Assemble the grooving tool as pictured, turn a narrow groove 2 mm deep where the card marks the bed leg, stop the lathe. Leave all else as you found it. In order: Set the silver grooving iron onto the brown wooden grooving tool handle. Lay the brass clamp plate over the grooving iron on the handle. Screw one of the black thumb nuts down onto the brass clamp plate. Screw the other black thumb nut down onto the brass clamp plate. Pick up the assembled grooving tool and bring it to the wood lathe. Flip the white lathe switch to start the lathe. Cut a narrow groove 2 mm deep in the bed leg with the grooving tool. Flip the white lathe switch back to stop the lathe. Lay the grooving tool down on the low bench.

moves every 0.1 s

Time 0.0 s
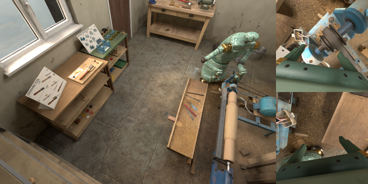C553 R808907606500600499401500484110e754831649 L884893594500600500599500515110e915856657

hold
R500498500 L500497500
R500493500e500494500 L500493500e500493500
R500486499499500500500e500488501 L500487500499500500500e502486500
R500481499e501483502 L500480500e503479500
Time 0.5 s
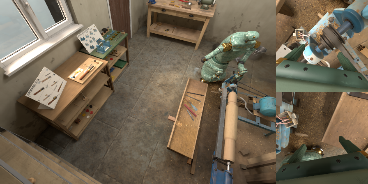C553 R808902605500600498401500484110e754828649 L884889594500600499599500515110e915853657

R500478500e501480502 L500476501e501476501
R500473500e500477502 L500472500e498474501
R500473501e500477502 L500473500e498474501
R500475500e501479503 L500476500e500475501
R501477500e502480503 L500477500e501475501
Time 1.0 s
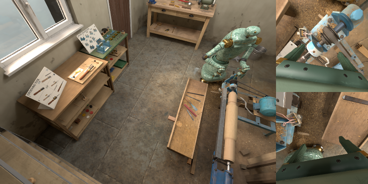C553 R808889605500600498401500484110e754816650 L884875594500600499599500515110e915840658

R501478501e502479503 L500478501e502475501
R500480501e502480504 L500479501e504475501
R500479500e502480504 L500479501e504475501
R500478500e502479503 L500478500e502475501
R500478500e501479503 L500478500e502475501
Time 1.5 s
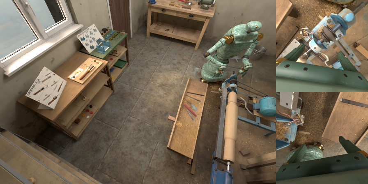C553 R808878605500600499401500484110e755805652 L884864594500600499599500515110e916826658

R500478501e501480503 L500478500e502475501
R500479501e502480503 L500479500e502475501
R500480501e502480503 L501480500e502475501
R500480500e502480503 L500480501e502475501
R500480500e503480503 L500481501e503475501
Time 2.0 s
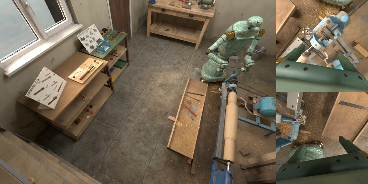C553 R808867605500600498401500484110e756794653 L884853594500600499599500515110e917813658

R500480501e503480503 L500480501e502474501
R500481501e503479503 L500480501e502473501
R500484501e504480503 L500484501e503473500
R500489501e504485502 L500489500e503479500
R500494501501500500500e502492500 L500495500e501489500
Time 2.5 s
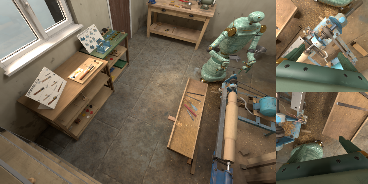C553 R808859606500600499401500484110e758784655 L884845594501600499599499515110e918799658

R500499501 L500499500501500501500e500498500
R500499500
L500498500500500500500
hold
L500499501500500500497
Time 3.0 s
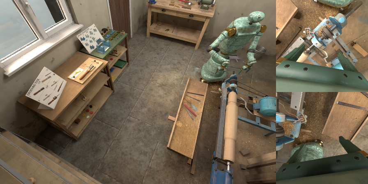C553 R808859606500600500401500484110e758784655 L884845594500600500599500515108e918798658

R495496498 L506501499499503500500
R489492496499501501493 L514502497498507499493
R478485492499503503500 L530505496497513498500
R466478488500506504494 L545508495497520498492
R459472486500507504500 L555511497498524498500
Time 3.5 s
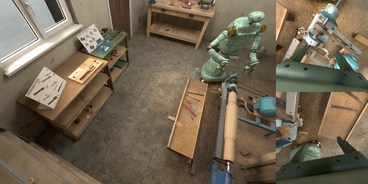C553 R797851602496600499401496490097e754778655 L899848592502600496600498492092e928800659

R457468487499507505495 L560511501499525497495
R456465488499508505500 L560510507501524497500
R457463490499508504493 L559509511502523497493e547500513
R457462492499509504500 L558507516503521498500
R457459494499510504494 L558506521505519499494
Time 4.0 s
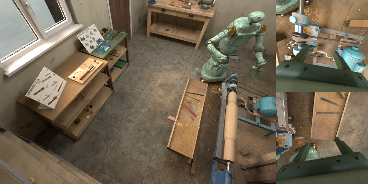C553 R773832596488599498401488506078e744762657 L931854598505600497587495451074e952801666

R459456497498510503500 L557504525506517499500
R460455500498510503494 L556503528506515500495
R462454503498511502500 L554502532506514501500
R464454505498511502494 L552500535506512502494
R466453508498511502500 L550498538507510502500
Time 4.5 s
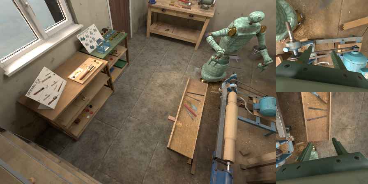C553 R753808597483599497405485526067e736739664 L960855614504600507571503430063e973798679

R468453510497511501493 L547497540507509503494
R470453513496512501500 L545495543506507504500
R473454516496512500494 L542494545506505505494
R475453519496512499500e506457529 L539492547505504506500e526478537
R476452522496513499493e508462533 L536490549504503507495e523475540
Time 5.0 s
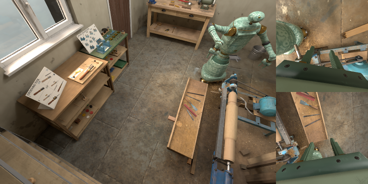C553 R738783605482598493413488547046e737713677 L983852638496598517562516423046e990787698

R478453526496513499500e511465536 L532489551503502507500e523470541
R481454528495513498492e514469538 L528488552502500508494e521466542
R485456529494513497500e516474539 L524487553501498508500e517463544
R487458530494513497500e517478538 L520485554500497509493e510464546
R491468525496510498500e514485529 L514485554498496509500e498474551
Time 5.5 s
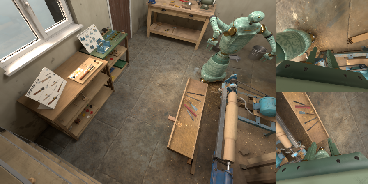C553 R730759621484598486426498567039e745698698 L996845666481597517560526424033e999769722

R495479517498507498500 L510485555496494509493e484485557
R497490509499503499500 L505485556494491508500e470495562
L501484557492489508492e459498563
L495484557489487507500e447502561
R500500500 L489485553487485505492e439501556
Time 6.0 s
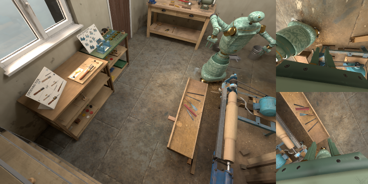C553 R729756624485598485429500570039e748695703 L996836694466594496569522431010e982766754

L484487548485483503500e428506548
L480488543484481501490e418514536
L476491537484479499500e413516524
L475494530485479497500
L479496521488482497500
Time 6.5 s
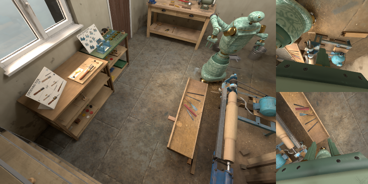C553 R729756624485598485429500570039e748695703 L985830713476588458589503455000e940771771

L484498514492487498500
L491500507496493499500
hold
hold
hold
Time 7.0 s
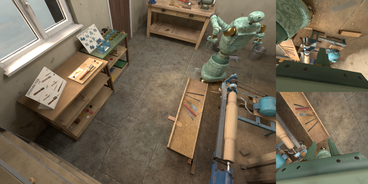C553 R729756624485598485429500570039e748695703 L982830716481585452593500463000e927772771

B500499500
B499497499
B498494498
B497492497
B497489496
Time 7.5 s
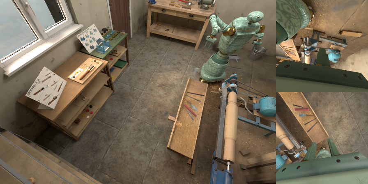C553 R725756625484598485429499571039e745695704 L979830715481586452593500463000e925772771

B496486495
B495483494
B494481493
B494478492
B493476491
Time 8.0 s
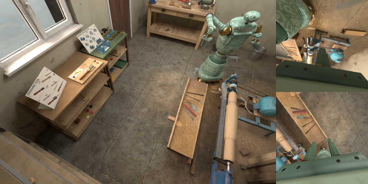C553 R713756630484598486431499573039e735695708 L969830714480585452592500460000e917772771

B492474490
B491471489
B490469489
B490467488
B489465487
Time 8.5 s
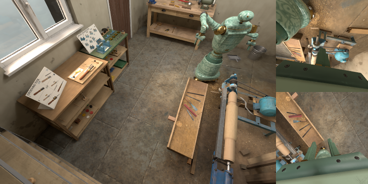C553 R692756640483598486434500575039e719695716 L952830712478586453590500457000e903772771

B489462487
B488461486
B488460485
B487458485
B487457485
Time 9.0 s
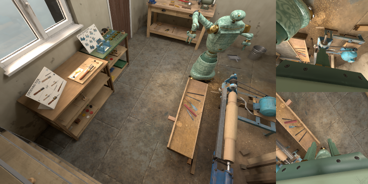C553 R666756653483598487438499579039e697695728 L929830711475586455588500452000e884772773

B486456484
B486454483
B486453483
B485453483
B485452483
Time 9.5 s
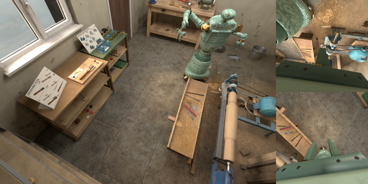C553 R637756670482598488444499583039e673695742 L903830712472586456584500446000e862772776

B485452482
B485452482
B485452483
B485451483
B485451482
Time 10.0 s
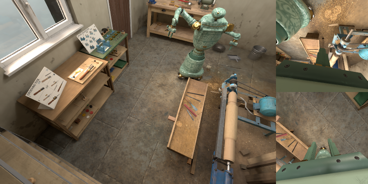C553 R607756690481598489449500586039e648695760 L876830714469586458581500441000e839772781

B485452482
B485453483
B485453483
B486453483
B486455484
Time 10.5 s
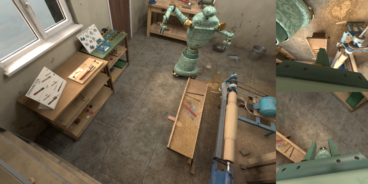C553 R580756711481598491455500589039e625695778 L849830718467586460577500436000e817772787

B486456484
B487457484
B488459485
B488460486
B488462486
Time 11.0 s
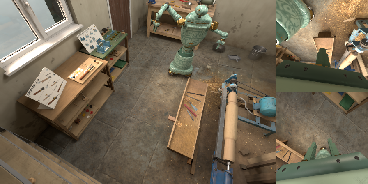C553 R557756731480598492460500592039e605695796 L826830722465586462573500432000e797772794

B489464487
B489466488
B490467488
B491469489
B491472490
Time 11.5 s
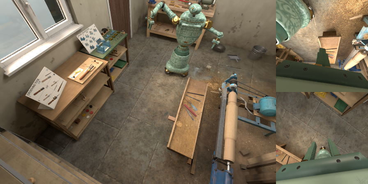C553 R540756747480598493464500593039e591695811 L808830727463586464570500429000e782772800

B492474490
B493476491
B494479493
B495482494
B495484494
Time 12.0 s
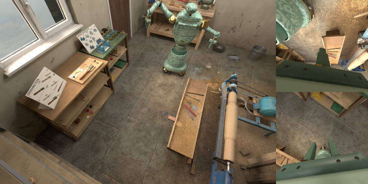C553 R529756759480598493467500594039e581695821 L797830731462586465568500426000e772772804

B496487495
B497490496
B498493497
B498495498
hold
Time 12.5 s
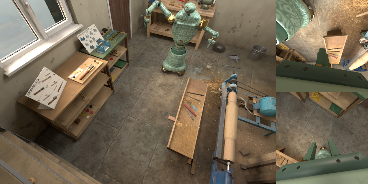C553 R525756763480598493468500595039e577695826 L793830732462586465567500426000e768772806

B501499500
B503500499
B505500499
B507499498
B510498497
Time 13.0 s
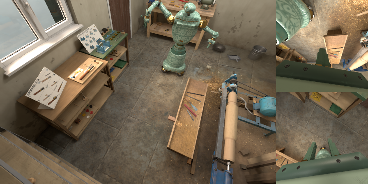C553 R524756762479598494468500595039e576695824 L791830730461585465567500425000e767772804

B512498496
B514498496
B516498496
B518497495
B520497494
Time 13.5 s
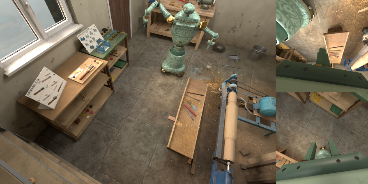C553 R520756757479598494470500595039e573695819 L787830720461585466565500424000e764772796

B521496493
B523496493
B526496492
B528496492
B529495491
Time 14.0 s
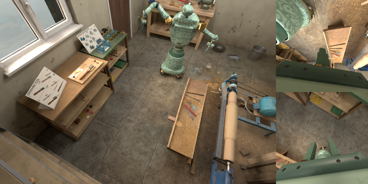C553 R513756750479598495473500596039e568695811 L778830705460586467563500422000e758772782

B530495491
B532495490
B534494490
B535494490
B536494489
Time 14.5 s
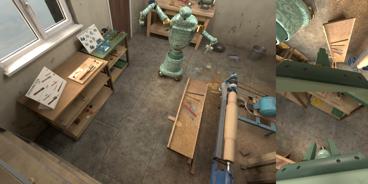C553 R503756740479598495476500597039e561695799 L767830686459586469560500420000e750772764

B538494488
B539494488
B540493488
B541493488
B542493488
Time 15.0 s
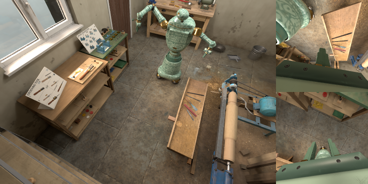C553 R491756730479598496481500598039e552695786 L752830664457586471556500417000e739772742

B542493488
B542493487
B542493487
B543493487
B545492487
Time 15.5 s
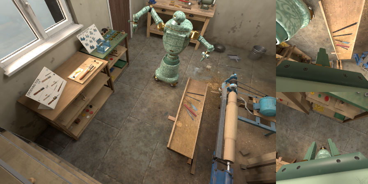C553 R478756719479598497485500599039e542695773 L736830640456586473552500415000e726772720

B544492487
B544493487
B544493487
B544493487
B543493487
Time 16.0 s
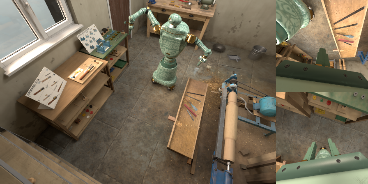C553 R464756708479598498490500600039e530695759 L717830617455586475548500412000e712772697

B543492487
B542492487
B541493487
B541494488
B540494488
